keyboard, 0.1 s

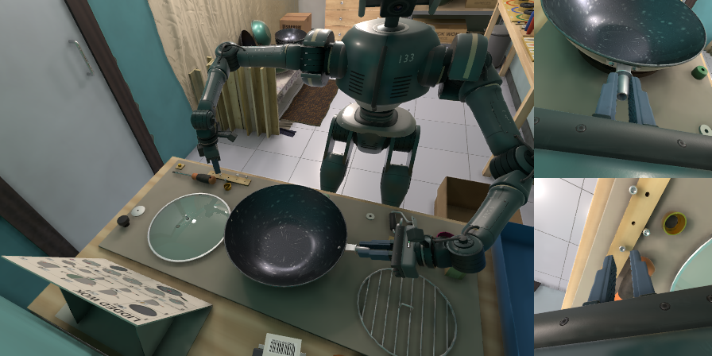R -256 692 787, 0 100 -1, 25 -1 -97, 19. L 178 643 385, -84 42 35, 39 0 92, 14. Base. Camera 748, -7 69 72, 100 10 0

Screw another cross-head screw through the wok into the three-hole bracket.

R> f2 q6 L> x14
